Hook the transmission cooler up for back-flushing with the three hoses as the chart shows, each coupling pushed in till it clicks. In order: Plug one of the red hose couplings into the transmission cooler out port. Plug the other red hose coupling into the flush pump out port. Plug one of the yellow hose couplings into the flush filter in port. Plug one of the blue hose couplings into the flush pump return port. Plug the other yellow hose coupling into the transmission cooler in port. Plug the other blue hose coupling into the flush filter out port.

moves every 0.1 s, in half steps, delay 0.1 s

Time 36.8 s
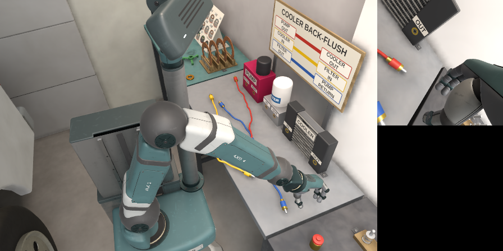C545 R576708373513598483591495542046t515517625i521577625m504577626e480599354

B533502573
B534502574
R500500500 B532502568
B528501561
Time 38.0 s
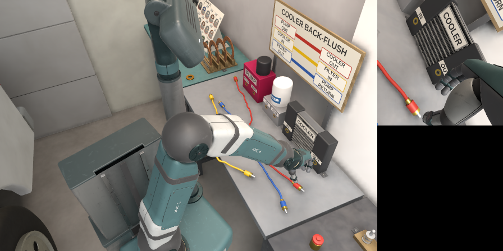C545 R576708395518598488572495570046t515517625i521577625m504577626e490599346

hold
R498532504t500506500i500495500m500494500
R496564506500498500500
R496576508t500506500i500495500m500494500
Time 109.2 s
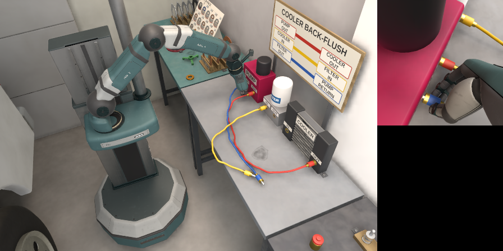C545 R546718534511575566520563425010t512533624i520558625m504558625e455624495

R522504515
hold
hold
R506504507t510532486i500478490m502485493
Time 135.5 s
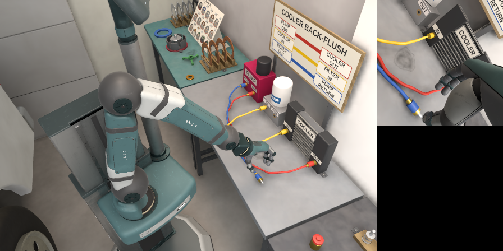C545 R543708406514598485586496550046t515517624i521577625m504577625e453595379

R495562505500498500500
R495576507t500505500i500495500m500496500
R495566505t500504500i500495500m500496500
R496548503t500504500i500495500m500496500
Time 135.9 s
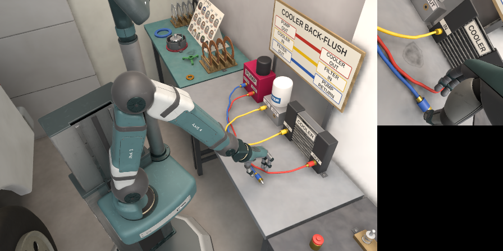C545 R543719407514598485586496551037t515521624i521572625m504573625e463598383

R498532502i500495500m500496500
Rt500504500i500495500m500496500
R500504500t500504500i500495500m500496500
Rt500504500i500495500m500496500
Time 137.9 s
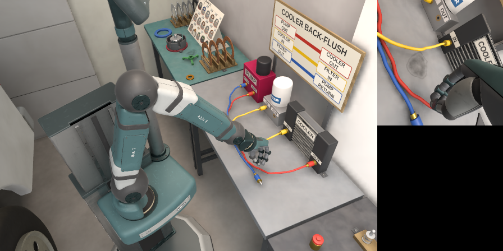C545 R547712417513596476574507567000t515540623i521551625m504551625e462598385

R522484561481466508500t500504500m500499500
R522484561483466508500t501506498i500496499m501498499
R522486561483466506500t501513495i499491496m501496498
R520488561483466506500
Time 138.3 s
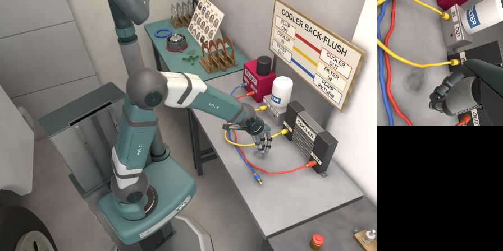C545 R551709427515593467557519580000t515541625i521551626m504550625e467600389

R518490561483466506500t501504499i500497499m500499500
R514492562483466506500t501502499
R510494562483464506500
R504496561485464506500i500497499
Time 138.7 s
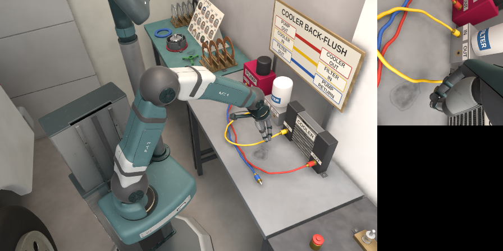C545 R556706441520589460532533589000t515541624i521551626m504549625e474605397

R500498563485464506500
R496500562485466506500
R492502560485466506500
R488504561487464506500
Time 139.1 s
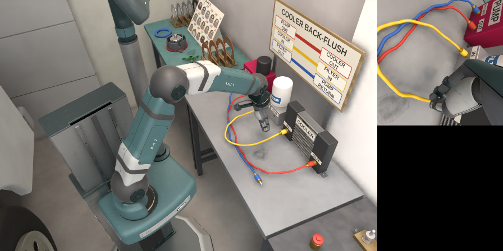C545 R556706453527586456507544590000t515541624i522550626m504549625e479610405

R486506561487464506500
R486508559487464506500
R491514555487464506500
R496522550487464506500i499497499
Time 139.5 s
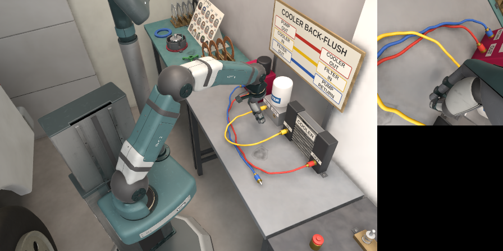C545 R554707463534583455486551585000t515541624i522550626m504549625e481614411

R503532541487466508500
R510540534487468508500
R513542522489474507500i500498499
R515536512491480505500
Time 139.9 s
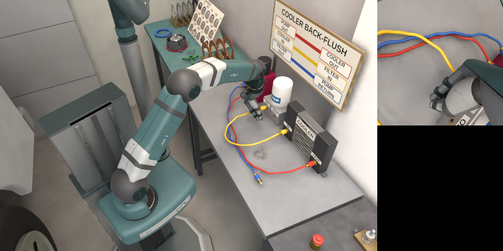C545 R555714473541580457461558571000t515541624i521550626m504549625e487627421

R510520503
hold
R500500498500500500500
hold
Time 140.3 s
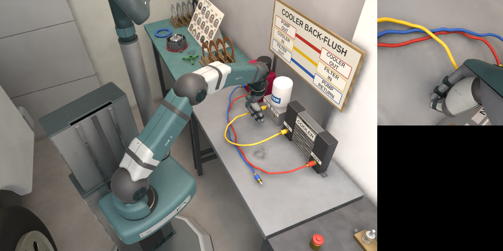C545 R557718474542580457455559567000t515541624i522551625m504549625e489630422

R498496498t501503500i499497499
R489480491t500497501i500504501m500507501
R480462481500502498500t500485501i501516502m500514501
R477450463504512497500t500477500i501523500m500524500
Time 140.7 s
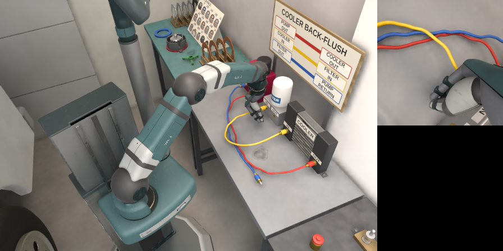C545 R555714472542580457456559567002t515538625i522555626m504555626e487626420

R476448449507522495500t500479500i499520500m500518500
R483462441511530493500i499514499m500515500
R491480444511534491500m500507500
R497492447513536492500i500503499
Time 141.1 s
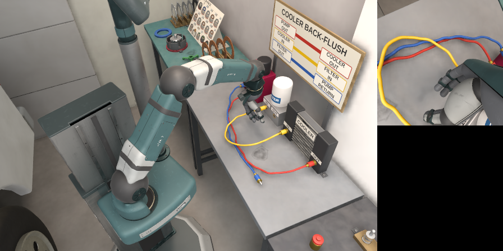C545 R551707463538581455470557577042t515518625i521575626m504574626e481616413

R497494447513538494500
R496496449513536494500
R496498449513536494500
R497498447515536492500
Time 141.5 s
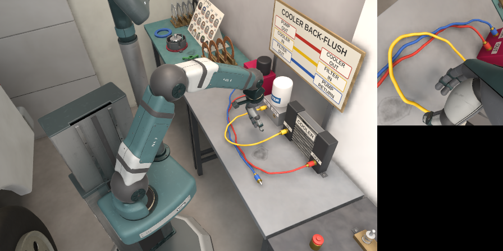C545 R551706452531583454494550587045t515517625i521577625m504577625e477609405

R495498447515536492500
R495498447515536494500
R494500449515536494500
R494500449515534494500
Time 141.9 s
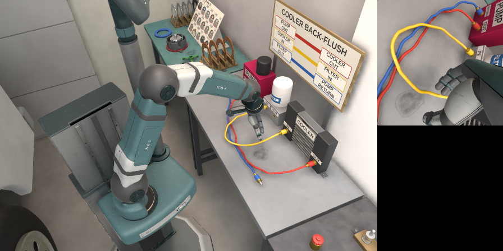C545 R549706442523587457519540590045t515517625i521577625m504577625e471604397

R495500447517534492500
R495500447517534492500
R495500447517536494500
R493500447517534494500
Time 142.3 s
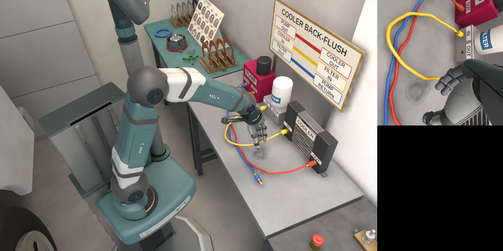C545 R548706431518591462543527586045t515517625i521577625m504577625e466600391

R493502447517534494500
R493502447517534492500
R495502447519534492500
R493502447519534492500
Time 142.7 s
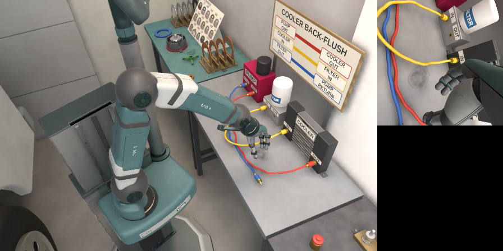C545 R546707420514595472567512574045t515517625i521577625m504577625e459597384

R492502449519534494500
R492502449517532494500
R492502451517530492500
R493502459515524494500
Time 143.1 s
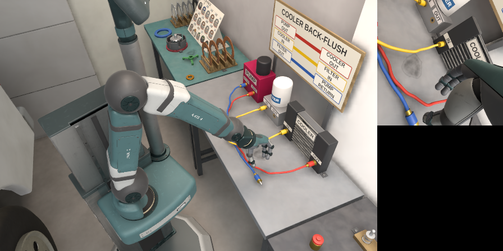C545 R544707411513597482582500557045t515517625i521577625m504577625e454595381

R496500469511518495500
R500500482
R501500492
R500500498500500500500
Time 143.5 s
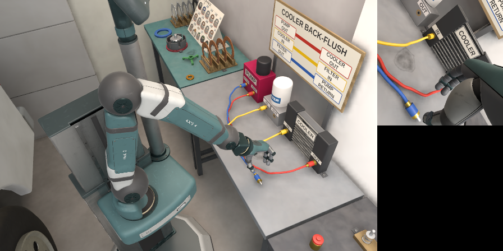C545 R543707407514598485586495550045t515517625i521577625m504577625e453595379

hold
hold
R496532499502502502500t500506500i500495500m500495500
R494564501504506502500
R494578503505506505500t500506500i500495500m500495500
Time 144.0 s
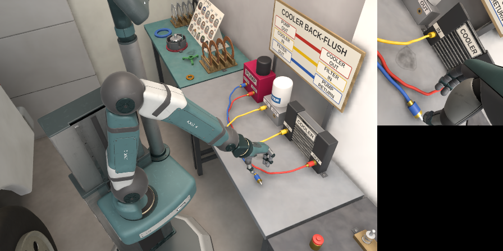C545 R543714407512598486587496548038t515520625i521574625m504573626e457596381

R494566503504504502500t500505500i500495500m500495500
R496548501t500505500i500495500m500495500
R498530500t500504500i500495500m500495500
Rt500505500i500495500m500495500
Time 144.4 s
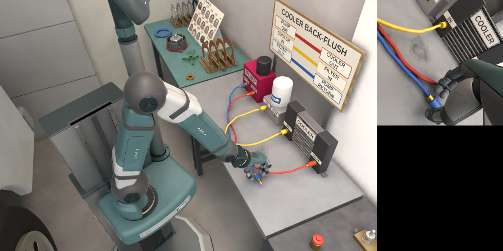C545 R542724407511599488588496547028t515525625i521569625m504568626e465598383

Rt500505500i500495500m500495500
Rt500505500i500495500m500495500
Rt500505500i500495500m500494500
Rt500505500i500495500m500494500
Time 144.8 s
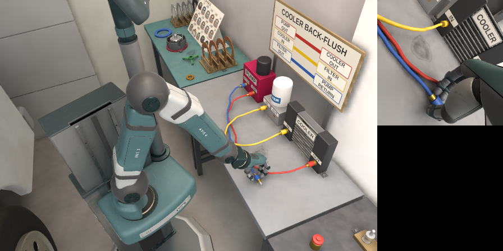C545 R542724407511599487588496547017t515530625i521562625m504562626e467599384

Rt500503500i500495500m500494500
Rt501505498i500498499m500499499
R500500500t501513496i499494498m500497498
Rt502519493i499491496m500495496
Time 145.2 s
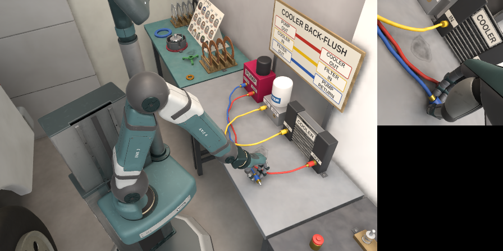C545 R542724407511599487588496547014t515531625i521560626m504560626e467599384

Rt501514495i499492497m500495497
Rt501514496i499491497m500494498
R500498500t501513496
R500494500
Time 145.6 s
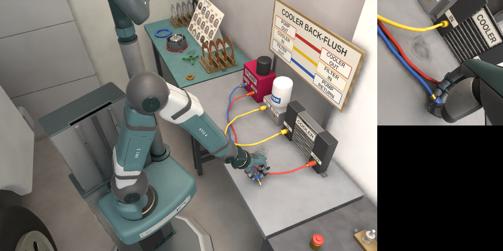C545 R542724407511599487588496547012t515533624i521560625m504560626e467599384

R500486500
R500476500
R501468504500498502500
R506458515494490503500
